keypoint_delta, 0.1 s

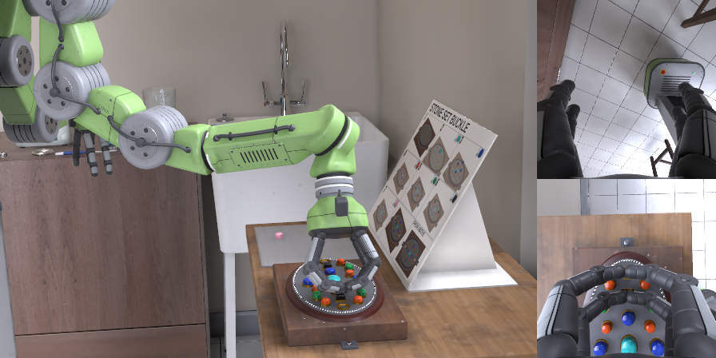R 94 483 1273, 3 91 -42, -100 0 -7, 0, tips 18 -8 131, 18 6 131, -18 7 130, -18 -6 130. L -459 455 2163, 0 100 0, 48 0 -88, 126, tips 18 74 147, 18 -74 147, -18 -74 147, -18 74 147. Base. Camera 541, -1 23 97, 100 4 0

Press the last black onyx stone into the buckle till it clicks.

R498517498499499499499499499t500500499i500499500m500499500r500501500 L500500500 B500500500
